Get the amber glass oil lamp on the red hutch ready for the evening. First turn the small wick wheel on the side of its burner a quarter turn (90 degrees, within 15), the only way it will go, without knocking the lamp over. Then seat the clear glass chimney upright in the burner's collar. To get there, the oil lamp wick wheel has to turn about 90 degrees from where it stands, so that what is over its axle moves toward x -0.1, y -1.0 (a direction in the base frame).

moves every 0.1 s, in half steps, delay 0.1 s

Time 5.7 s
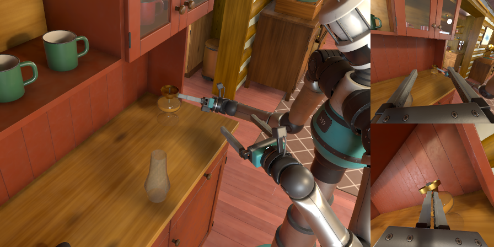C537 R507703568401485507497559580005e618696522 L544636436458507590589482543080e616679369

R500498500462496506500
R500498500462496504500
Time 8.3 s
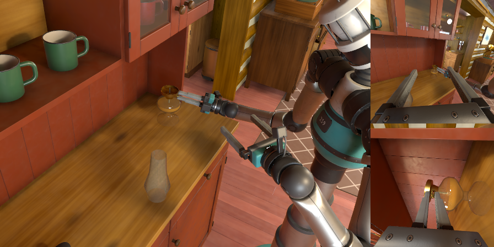C537 R507703568402484514484599501014e621696524 L544636436458507590589482543080e616679369

hold
R502502499
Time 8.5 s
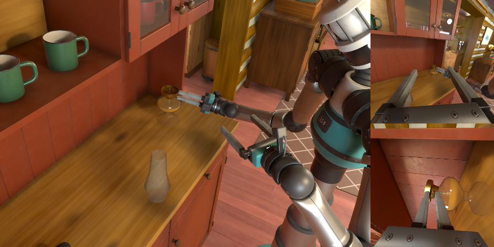C537 R507703568402484514484599501014e621696524 L544636436458507590589482543080e616679369

R510502497506498498503
R524502498514496496500
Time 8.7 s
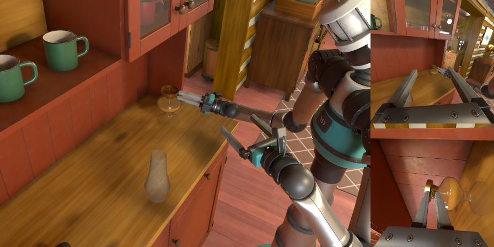C537 R507703567402484514484599501014e622696524 L544636436458507590589482543080e616679369

R531500492521494494508
R528500480528492495500
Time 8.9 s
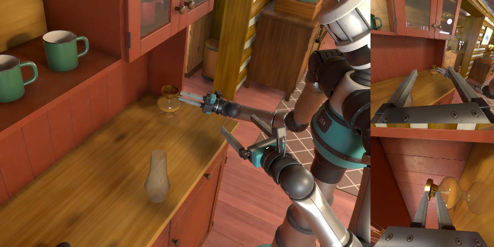C537 R511703567402485512486599507021e626695525 L544636436458507590589482543080e616679369

R516498458531490494506
R502494437531490494500e521502486
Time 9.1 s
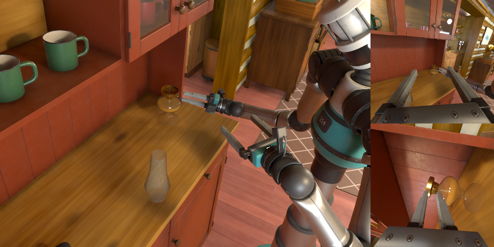C537 R513703564401486507487598518027e629695525 L544636436458507590589482543080e616679369

R493492421531490494507
R491494413534490495500
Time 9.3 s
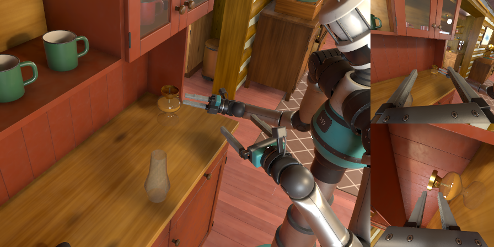C537 R513702557401488501489595529033e631695523 L544636436458507590589482543080e616679369

R491494411536488495507
R491492411533488493500
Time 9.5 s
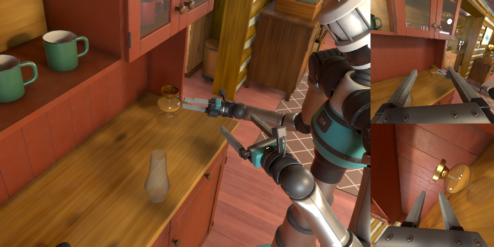C537 R512702547401490496490591540040e633695522 L544636436458507590589482543080e616679369

R491492413533490493507
R491494413533490493500
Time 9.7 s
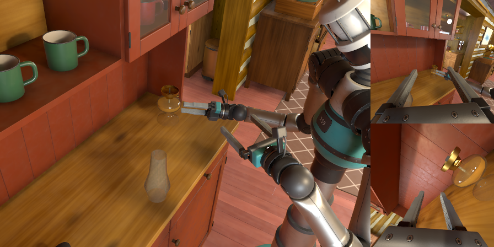C537 R511701538401494491490585551047e635695523 L544636436458507590589482543080e616679369

R489494412535488493507
R489494414535488493500
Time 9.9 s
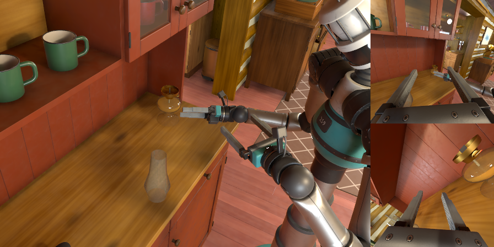C537 R510700528401498487490578562054e636693527 L544636435458507590589482543080e616679369

R489492414531488494505
R492492415529490494500e442434631
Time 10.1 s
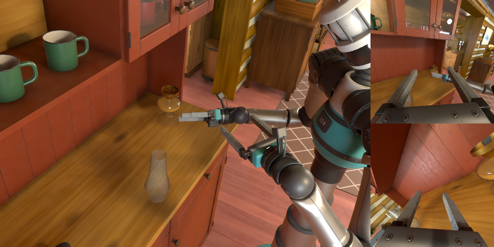C537 R509699519402502483489570571060e633688541 L544636436458507590589482543080e616679369

R495498421531490494504e425440597
R495500419533490493500e419454559
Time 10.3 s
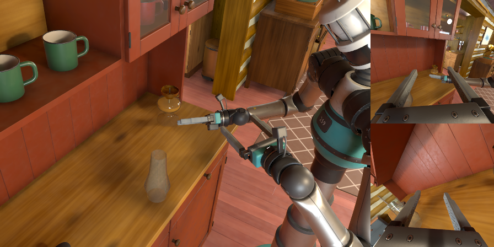C537 R508698510402506480488562578065e625681551 L544636436458507590589482543080e616679369

R492498417535490493504e417468531
R490496416535488491500e422482509
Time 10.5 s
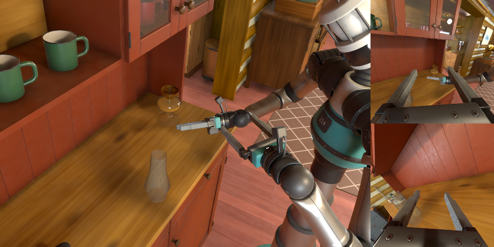C537 R507698501403511477486551585069e616678555 L544636436458507590589482543080e616679369

R492496415535488491503e426492493
R493496413535488493500e426498480
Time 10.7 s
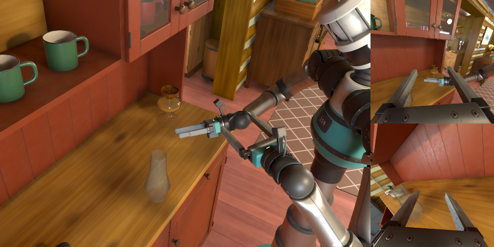C537 R506697492405518475484541590072e608677554 L544636436458507590589482543080e616679369

R493496413535488493504
R491494413535488493500
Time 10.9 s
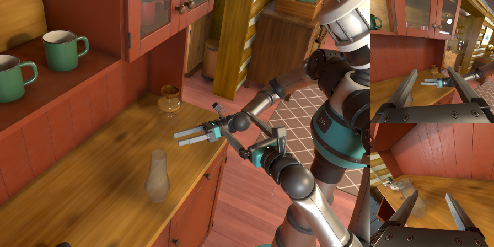C537 R505697483406523474482529594076e600678550 L544636436458507590589482543080e616679369

R490494418533488493503
R492494423531490494500
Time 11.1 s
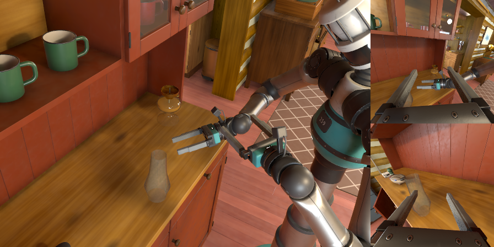C537 R504696473408529474478517596079e593678545 L544636436458507590589482543080e616679369

R493496436528490495500
R496496453520492497500
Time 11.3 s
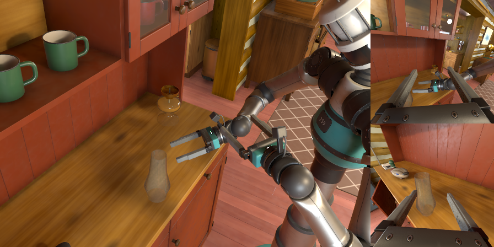C537 R504696465410534474475507597079e587679540 L544636436458507590589482543080e616679369

R497498472510496499500
R499500488504498499500
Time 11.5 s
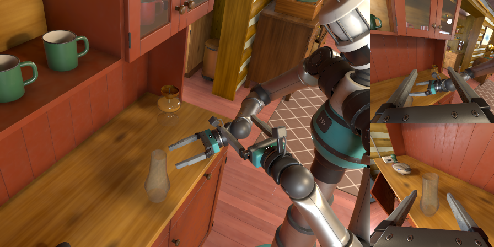C537 R503696461411537474473501596079e585679537 L544636436458507590589482543080e616679369

R499500498
hold
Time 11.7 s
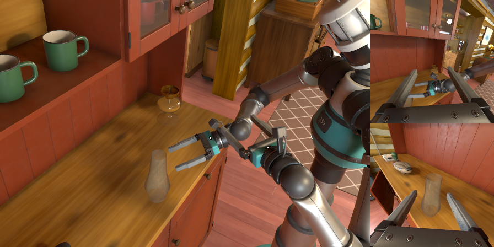C537 R503696460411538474472500596079e584678537 L544636436458507590589482543080e616679369

hold
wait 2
R499502502
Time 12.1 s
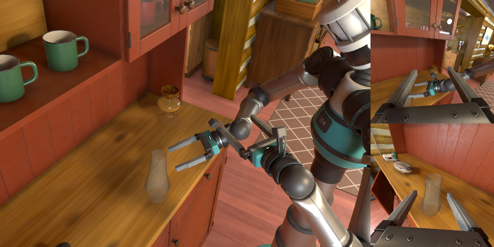C537 R503696460411538474472500596079e584678537 L544636436458507590589482543080e616679369

hold
hold
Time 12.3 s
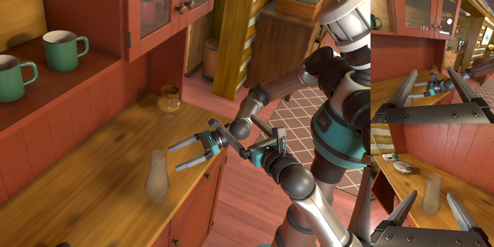C537 R503696461411538474472500596079e584678537 L544636436458507590589482543080e616679369

hold
R489508497
R476514496
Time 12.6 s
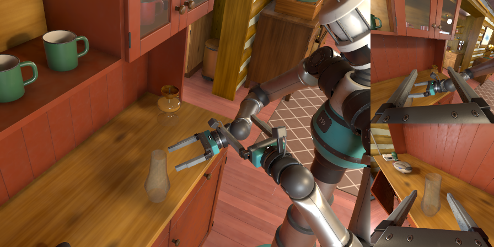C537 R503696461411538474472500596079e584678537 L544636436458507590589482543080e616679369

R462520491
R456522489
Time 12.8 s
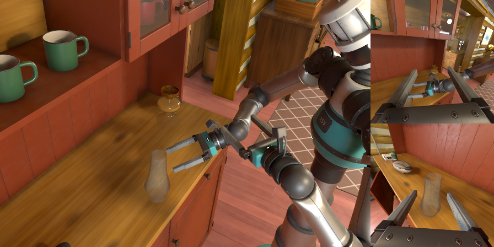C537 R499698460411538474472500596079e583679535 L544636436458507590589482543080e616679369

R454522490
R458520489
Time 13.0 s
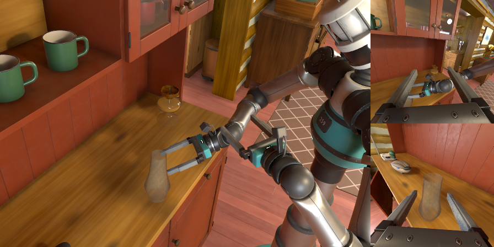C537 R494700459411538474472500596079e581679532 L544636436458507590589482543080e616679369

R466516490
R473512491
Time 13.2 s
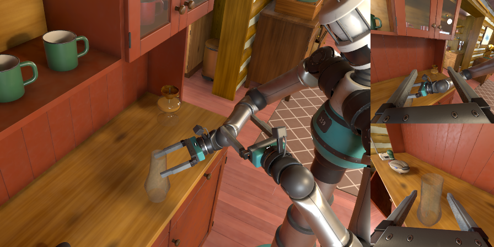C537 R490703458411538474472500596079e579678529 L544636436458507590589482543080e616679369

R478508494
R482508494
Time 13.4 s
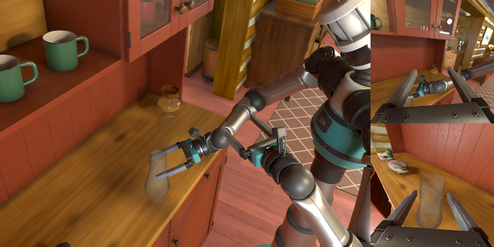C537 R487704457411537474472500596079e578678528 L544636436458507590589482543080e616679369

R489504497
hold
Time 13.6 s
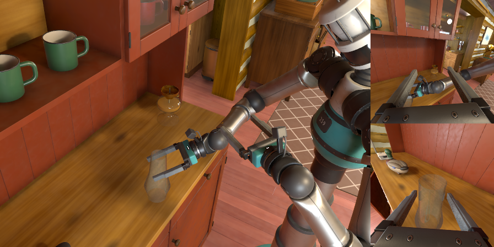C537 R485704456411538474472500596079e577678527 L544636436458507590589482543080e616679369

hold
R502500499500500500493
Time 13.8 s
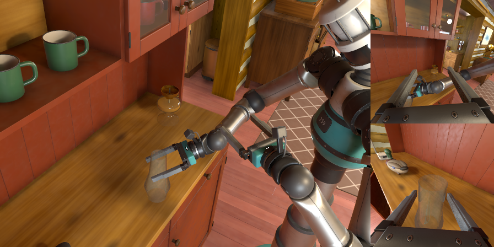C537 R485704456411538474472500596079e577678527 L544636436458507590589482543080e616679369

hold
R500500500500500500493
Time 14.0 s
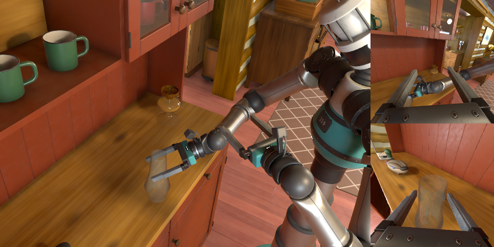C537 R485704456411538474472500596072e577678527 L544636436458507590589482543080e616679369

R500500500500500500493
R500500500500500500493
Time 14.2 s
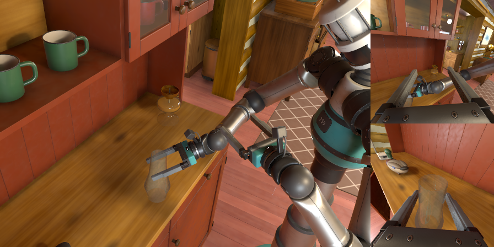C537 R485704456411538474472500596066e577678527 L544636436458507590589482543080e616679369

R500500500500500500493
hold
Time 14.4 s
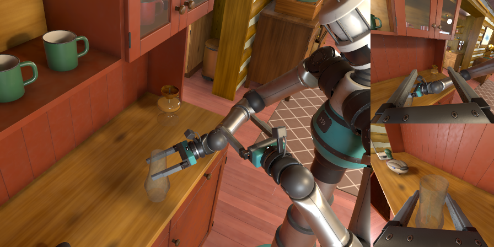C537 R485704456411538474472500596065e577678527 L544636436458507590589482543080e616679369

R500500500500500500493
R500500500500500500504
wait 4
R500484500
R501468502
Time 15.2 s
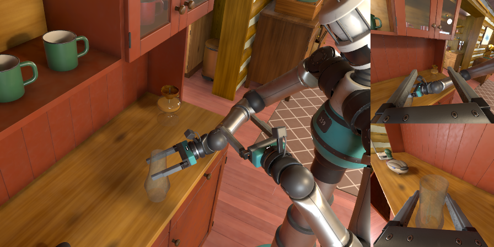C537 R485704456411538474472500596065e577678527 L544636436458507590589482543080e616679369

R501454510
R500450525500502500500
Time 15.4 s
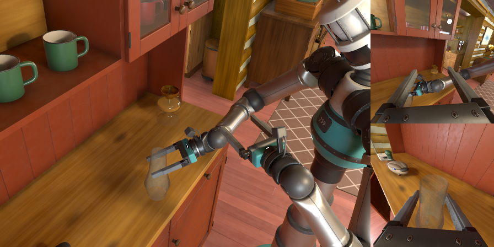C537 R485701456411538474472500596065e576677527 L544636436458507590589482543080e616679369

R502450553502504501500
R504454578502504501500
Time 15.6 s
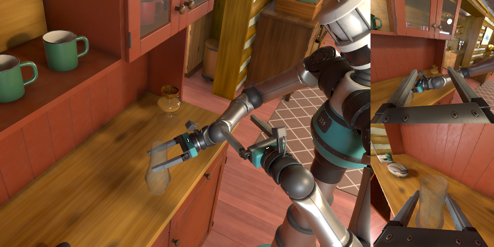C537 R485696459411538475473500596065e576675530 L544636436458507590589482543080e616679369

R505456594502504501500
R506454598502504499500
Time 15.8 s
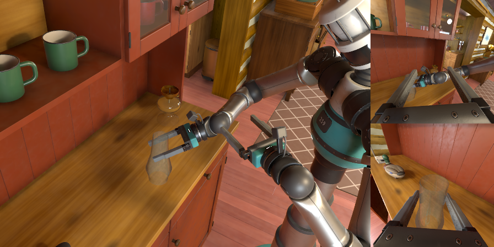C537 R486689469410537477475499597065e578670541 L544636436458507590589482543080e616679369

R506454598504504499500
R506454598504504499500
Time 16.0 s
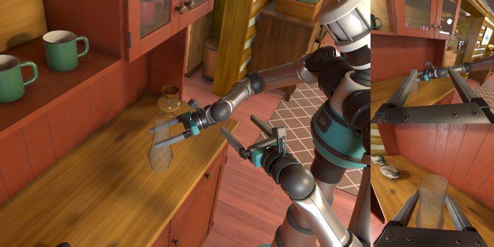C537 R487684480410538478476498597065e580664550 L544636436458507590589482543080e616679369

R506456600502506501500
R506456600502506501500
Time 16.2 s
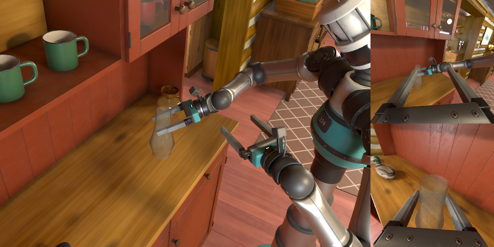C537 R487679491410538481478497597065e584658557 L544636436458507590589482543080e616679369

R506456598
R506454598504504499500
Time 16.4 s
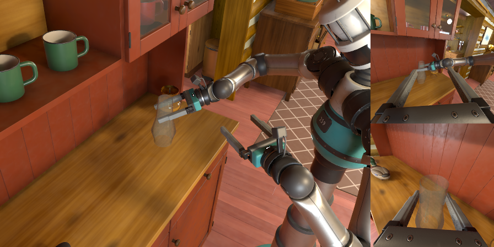C537 R488675501409538483480496598065e588651564 L544636436458507590589482543080e616679369

R506454600504506499500
R506456600504506501500
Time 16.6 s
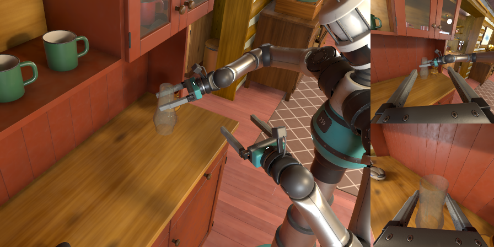C537 R488671509409538484481495598065e591647567 L544636436458507590589482543080e616679369

R504460600504508501500
R503466605506510500500
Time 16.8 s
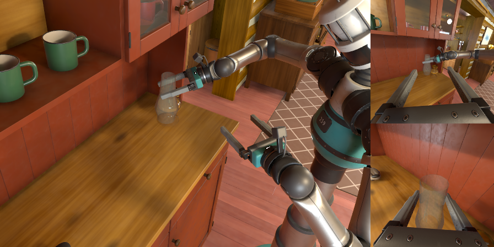C537 R489665523408538487483493598065e598637573 L544636436458507590589482543080e616679369

R504478607511516501500
R506490606515522502500
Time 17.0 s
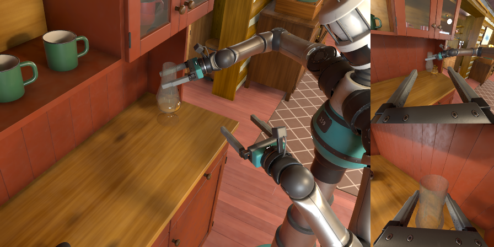C537 R489661534408538492488490599065e603632575 L544636436458507590589482543080e616679369

R505498594513522501500
R504502578511518501500
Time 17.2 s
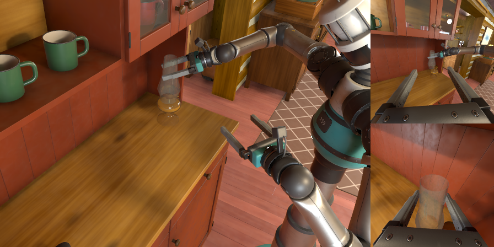C537 R490660546407537502496485599065e605629576 L544636436458507590589482543080e616679369

R503504564508514500500
R502504555506508500500
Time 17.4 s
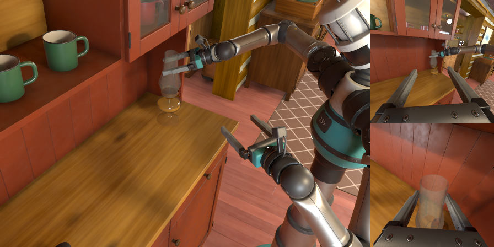C537 R490661552407537507501482598065e606628576 L544636436458507590589482543080e616679369

R502502545502506499500
R502502532502504499500
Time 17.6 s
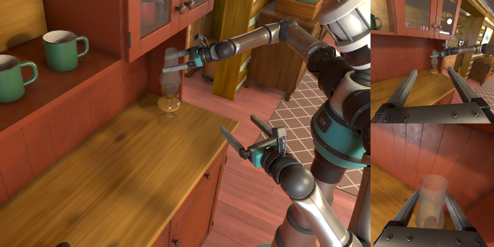C537 R490661558408537511504480598065e607627576 L544636436458507590589482543080e616679369

R500502516
hold
